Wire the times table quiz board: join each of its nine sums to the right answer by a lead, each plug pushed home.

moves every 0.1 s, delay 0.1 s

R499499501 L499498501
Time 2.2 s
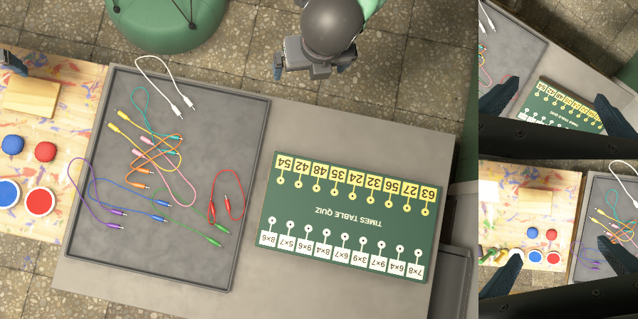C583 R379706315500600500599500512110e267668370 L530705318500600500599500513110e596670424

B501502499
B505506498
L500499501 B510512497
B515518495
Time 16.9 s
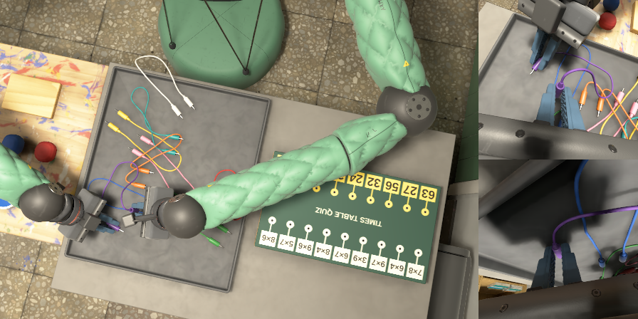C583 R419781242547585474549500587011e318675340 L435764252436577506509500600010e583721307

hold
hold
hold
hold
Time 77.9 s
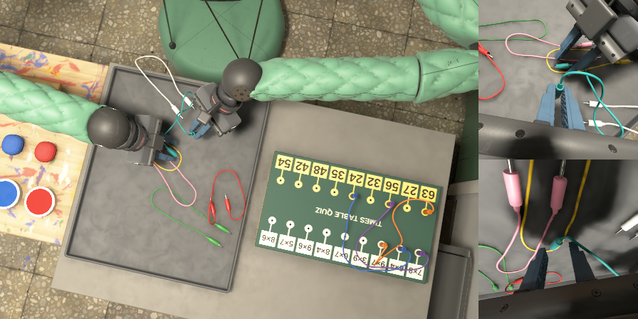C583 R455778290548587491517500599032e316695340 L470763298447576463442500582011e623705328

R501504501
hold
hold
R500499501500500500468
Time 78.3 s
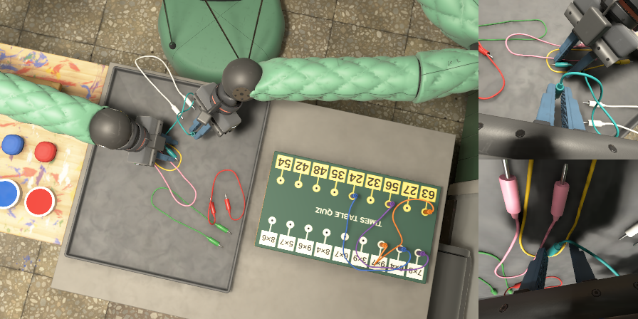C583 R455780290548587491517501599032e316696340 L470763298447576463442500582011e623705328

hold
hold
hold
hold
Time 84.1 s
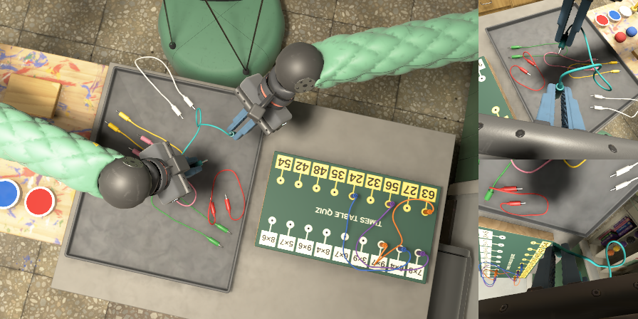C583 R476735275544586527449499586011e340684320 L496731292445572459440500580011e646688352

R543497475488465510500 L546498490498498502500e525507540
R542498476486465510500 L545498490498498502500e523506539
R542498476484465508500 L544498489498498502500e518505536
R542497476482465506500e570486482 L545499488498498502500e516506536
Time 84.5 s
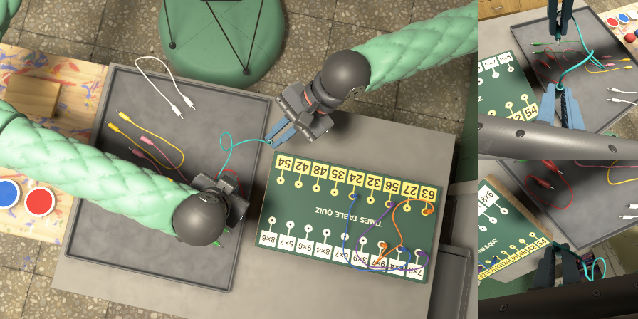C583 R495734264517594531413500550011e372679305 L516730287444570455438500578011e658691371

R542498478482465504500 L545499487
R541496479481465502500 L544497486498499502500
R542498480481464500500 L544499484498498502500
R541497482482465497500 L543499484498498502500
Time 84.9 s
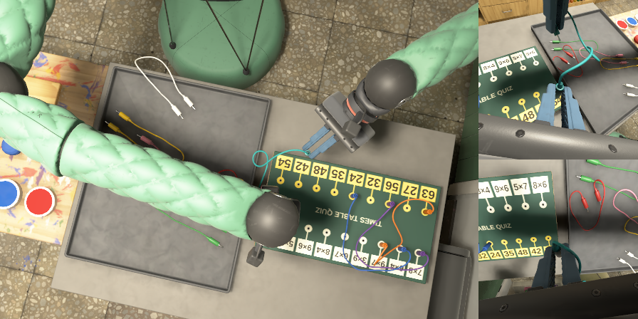C583 R513734255500599511400500500011e397673299 L536730282443567453436500577011e665693387

R542498484482465495500 L543498483498498502500
R541498485483465492500 L543498482498498502500
R542498486484465490500 L543498482498498502500
R541497487485465489500 L543498481498498502500
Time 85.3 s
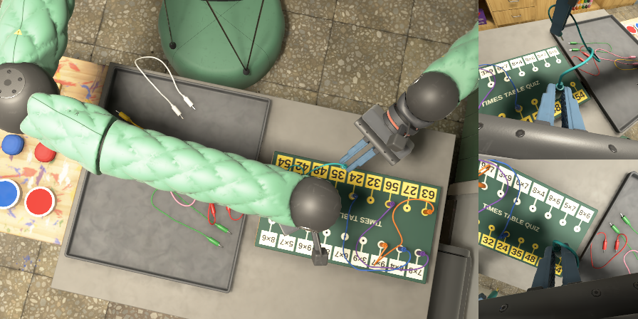C583 R532733248507599489413500451011e408673298 L554731274442564449434500575011e668695398

R541497487486464487500 L544498481498498502500
R540498487488464485500 L543498481498499502500
R539498487491465484500 L543498481498499502500
R538498487493465483500 L543498481498498502500
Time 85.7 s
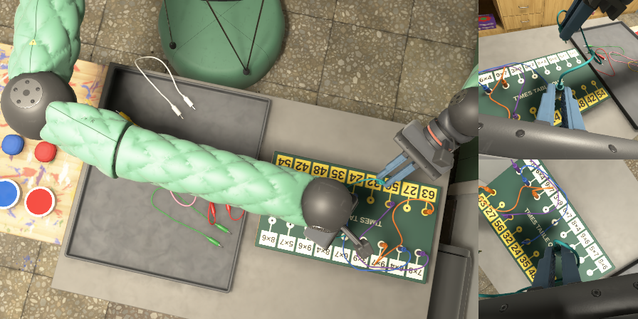C583 R550733243532593481449500414011e413682297 L573730266441560447433500574011e670696405

R538500487495466482500 L542501482498498501500
R536505487497467482500e521533499 L541506483498498501500e500499498
R531518489498470481500e540557503 L535517485498498502500
R523529490499475482500e541571507 L529529488497498502500
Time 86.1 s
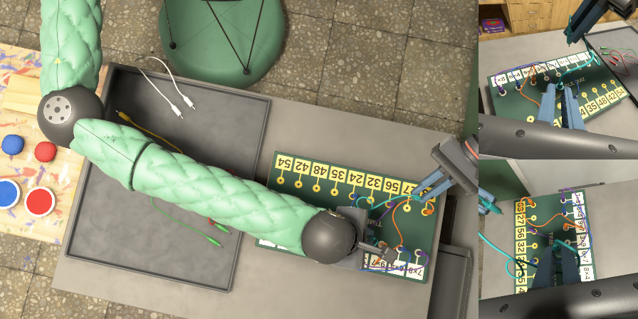C583 R566734238558581499496502400011e421697296 L591732259441558444431500573011e670697408

R512548495502484484500 L519544493498498502500
R503550497501493486500 L507550498
R498549500501497491500 L500547501499499500500
R498539501501499495500 L499538501499499500500
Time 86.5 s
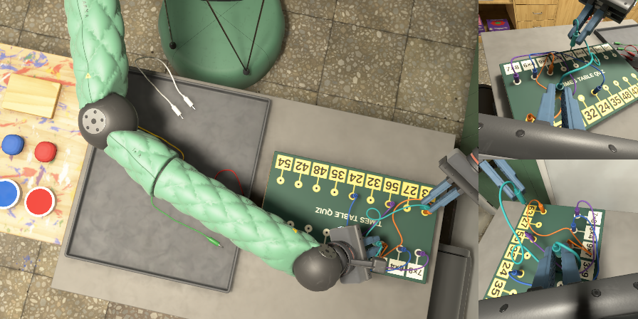C583 R573751235573566517522501402011e428723299 L600749255440554441430500571011e670699407

R499525502 L500526502
R500514501 L500514502
hold
R499500501 L498499501
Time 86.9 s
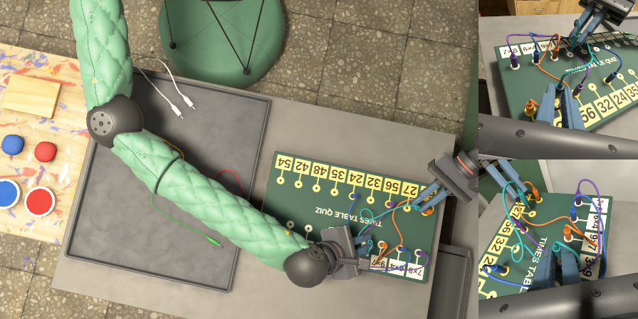C583 R573763235576563518523501403011e429732301 L600761255441554440429500571011e670701406

R498498501
hold
hold
hold
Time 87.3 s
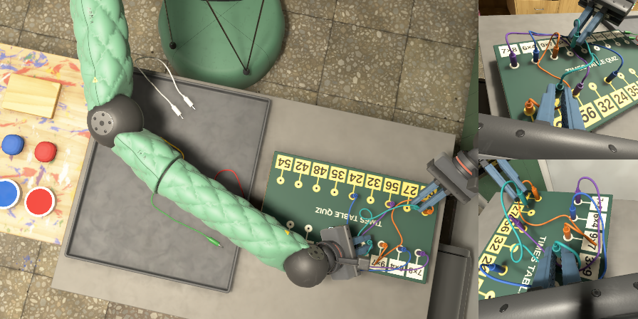C583 R573763235576563518523501403011e429732301 L600762255441554440429500571011e670701406

L498497501
R498497502
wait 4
R499498501499500500500
R499498501499500501500 L498498501
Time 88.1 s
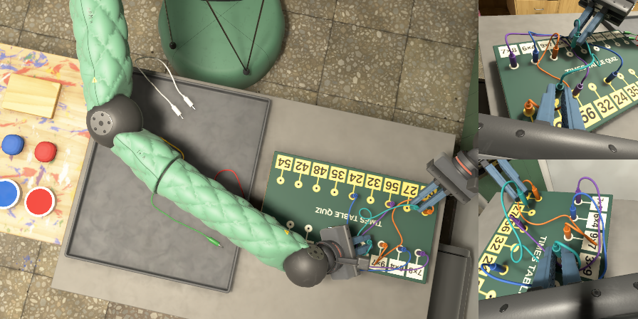C583 R573763235576563518523501403011e429732301 L600761255441554440429500571011e670701406

R498499501499500503500 L498500501
R498500501499500503500 L498501501500500501500
R499501501499500503500 L499502501
R499503501 L499503501
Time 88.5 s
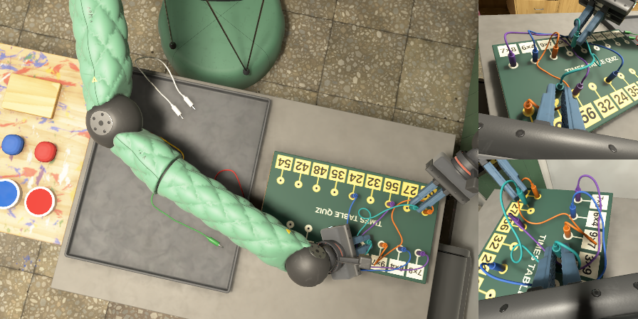C583 R572764235574565517523500403011e429730301 L600762255440554440429500571011e670701406

R499503501 L499504501
R498504501 L499504501
R499503501 L498504501
R499504501 L499504501
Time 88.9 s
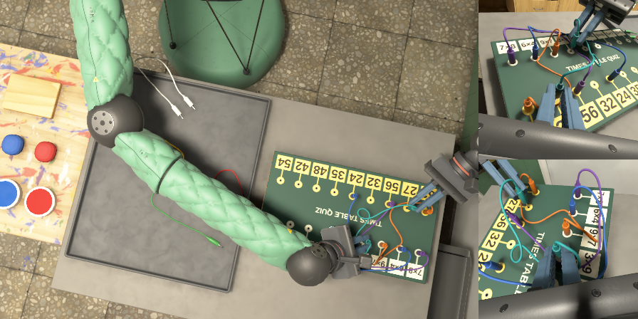C583 R572766235573567517523500403011e430731301 L600765255440553440429500571011e670702405

R499505501 L499504501
R499506501 L499505502
R499507500 L499506502
R499507500 L499507501
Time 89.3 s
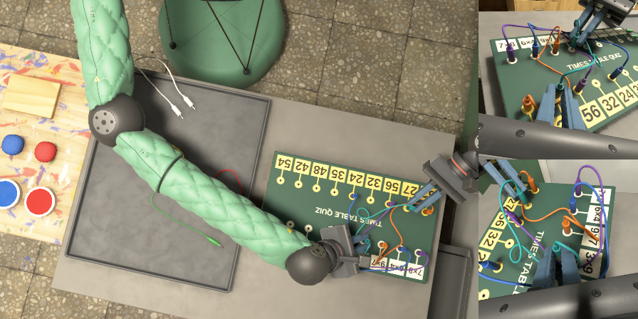C583 R572767235573566517523500403011e430732302 L600766255440553440429500570011e669702405

R499507500 L499506501
R499509500499501501500 L499508501
R499510500 L499510501
hold
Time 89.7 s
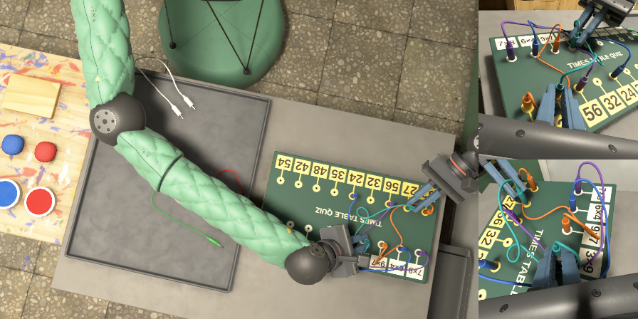C583 R572769235573566517522500403011e431733302 L600767255440552439429500570011e669703404

R499506500 L499506501
hold
hold
R499503500500500501500 L499503501501500499500
R499500501499500500500 L499500501500500500500
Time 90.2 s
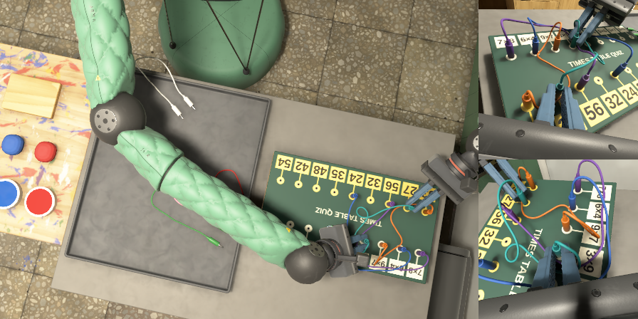C583 R572770235574566517522499403011e431733302 L600768255440552439429500571011e669703404

R499499501 L499499501
R499499501499501500515 L498499501500500499515
L498498501
R499498501
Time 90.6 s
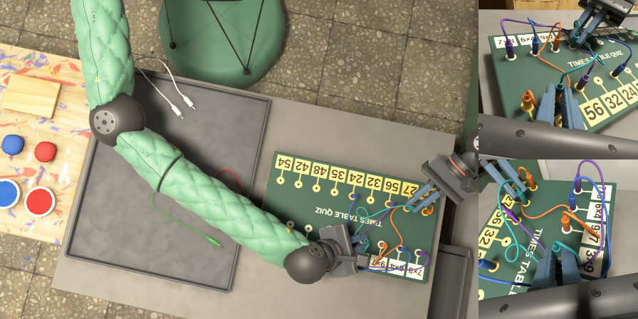C583 R572770235574565516522499402016e430734302 L600768255439552439429500571011e669703404

hold
R498496501500500500500 L499497502500500500500
R496494501 L501495504
R493491500 L504493507
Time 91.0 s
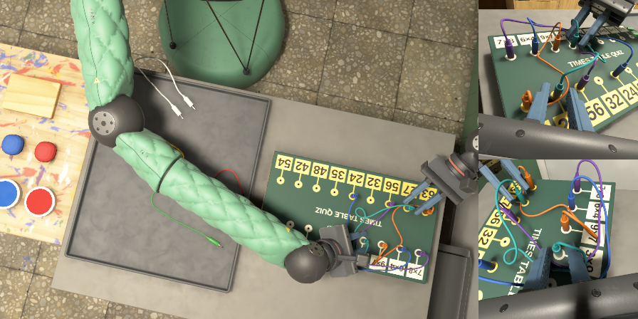C583 R572770235574566516522499402025e429733302 L599769255440552439429500571026e669703405

R485485498 L511487512
R479479497 L515482516
R478471496 L514474516
R482463496 L511466514
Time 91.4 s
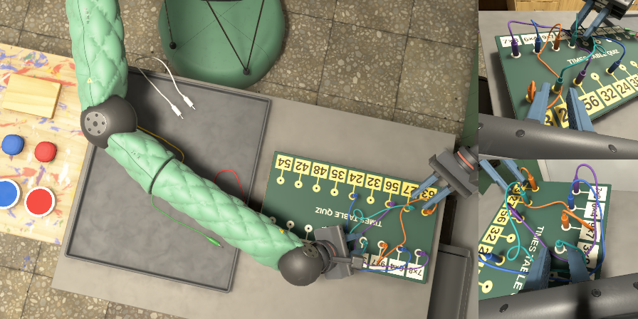C583 R568765234574566516522499402025e425731301 L604765259440552439429500571026e671702411

R486450496500501500500 L505456508
R488440500 L500448503501499499500
R485446507499502503500 L498446501503495497500
R476452513499504507500 L499450500506491495500
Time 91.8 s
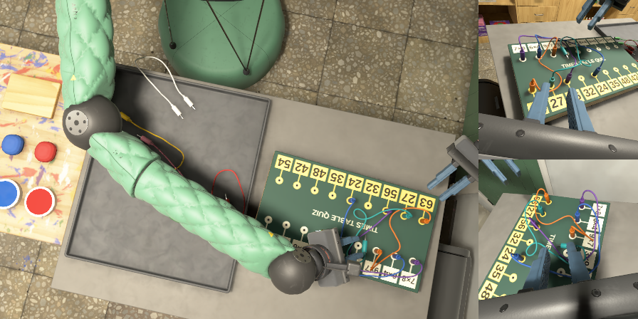C583 R562747233573566516522500402026e419722299 L607748262440552439429500570026e672699417

R462465519498506511500 L497463500510487492500
R450480524498507514500 L494478500512484491500
R443492526498508516500 L485490501514481491500
R441498527499509516500 L474497504515480491500
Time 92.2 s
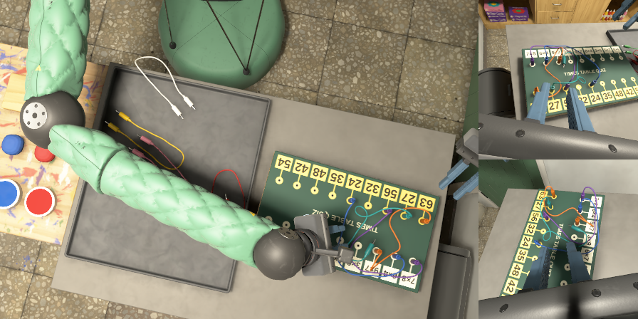C583 R548733240564576508514499401026e402707297 L606732262457565438418500557026e671697416

R441501528500509516500 L458499507516479492500
R441501527500509517500 L446499511516480493500
R441500527501508517500 L438499513517480494500e482488437
R440500527501508517500e470472510 L436500515517480495500
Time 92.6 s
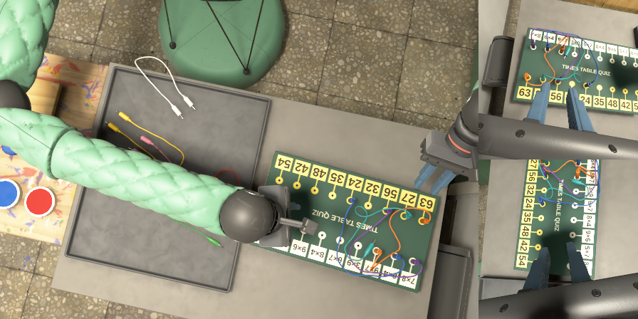C583 R524733251546589499500499400026e382695300 L591732265482582445405499531026e669696401

R440501528502509517500 L435499515518480497500
R440500528502509517500 L434501516518480498500
R440502528503509517500 L436501515518480500500
R440501527504509517500 L437500515518481501500e461491434
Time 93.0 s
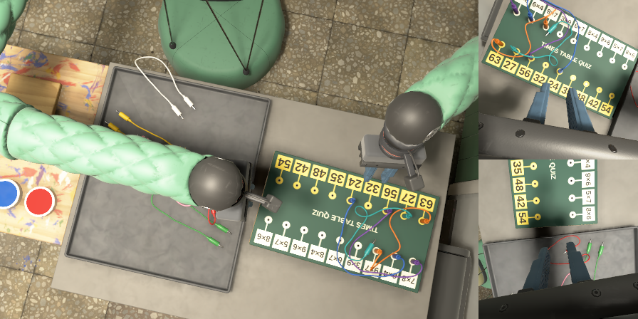C583 R499733261524597496488499401026e367684306 L565732270499593464400500502026e659690374

R440501527504509517500 L437500516518481502500e458490438
R439501527505508517500 L436500516518480503500
R440501527505508516500 L438501516517480505500
R440501527506509517500e477487515 L437501516517480506500
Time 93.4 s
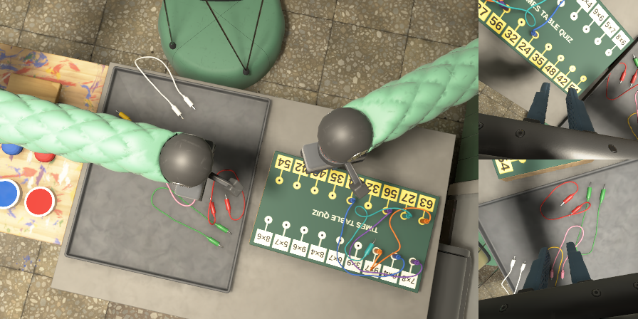C583 R474734272500600499475499403026e354676312 L539733275503599489404500474026e643686349

R440502527506509517500 L438501516516481507500
R440503527507509516500 L438500517516481509500e464508465
R443512526507509516500e480499514 L438501518515480510500e468510469
R449523523507509516500e489491510 L438501517514480511500e470513474
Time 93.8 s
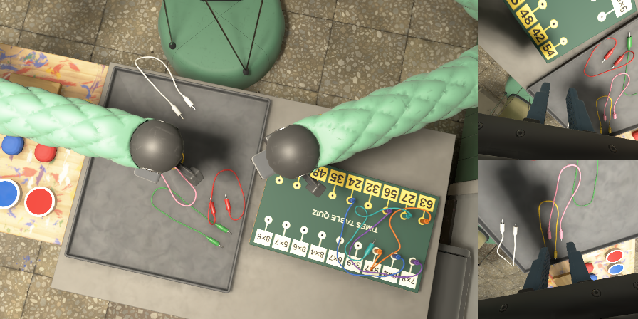C583 R450735282478597508463499407026e343671320 L513734281493599512415500448026e629687333

R461538517508509515500e503493500 L442507516514480512500e475520480
R476547510508508514500e516493490 L451513514513480513500
R490553505507506511500e526506481 L468527509510482513500
R497552502505505508500e524518480 L482539507508484512500
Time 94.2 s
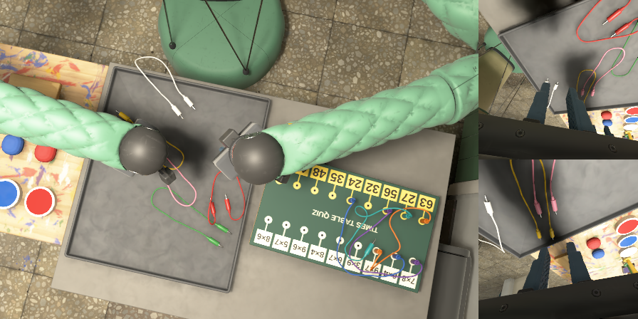C583 R433749289461590521452500412026e341668322 L489737287472592526433501426026e620693325

R500541501502503504500 L495542504506488509500
R500529501500501502500 L499539502503493506500
R500515502 L500526502501497503500
R499506501 L499514502
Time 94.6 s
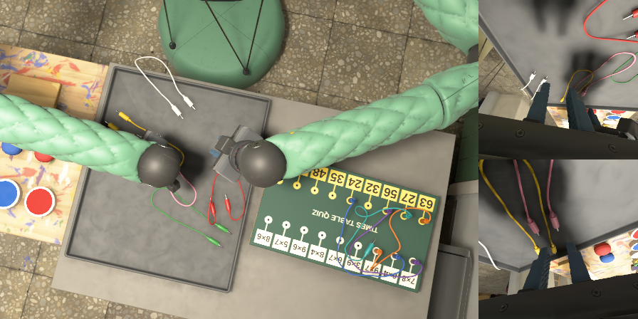C583 R432767289455585527448500415026e347674317 L484753289456585528447501415026e623705327

L499504500
L500501500
hold
L500499501
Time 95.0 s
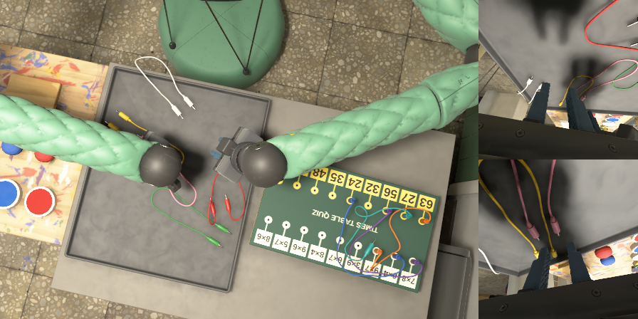C583 R432769289455585527448499415026e347675317 L484758289455585528448500415026e623708328

hold
hold
R500499501
L500499501
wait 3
L499494501500500500491
L500487501
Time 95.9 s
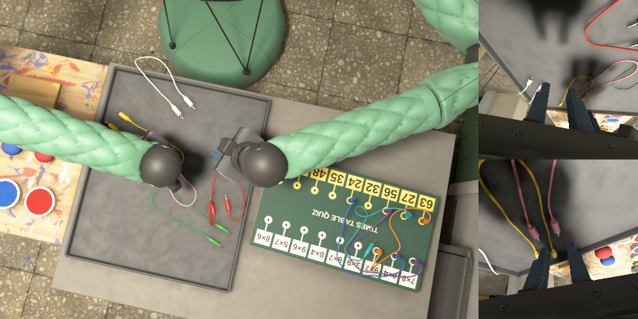C583 R432769289455585527448499415026e347675316 L485758289455585528448500415026e623708328

L501474501
L503464498499502500500
L513465491499507500500
L525473482499512499500
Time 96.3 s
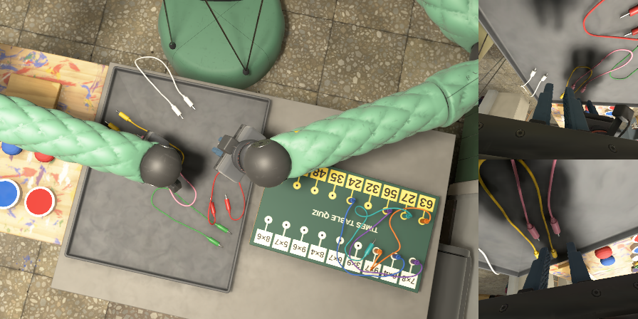C583 R432769289455585527448499415026e347675316 L486747288455585528446499416017e624704328

L538485471500518499500
L547494464500522499500
L553499461499525499500
L553499462498525498500
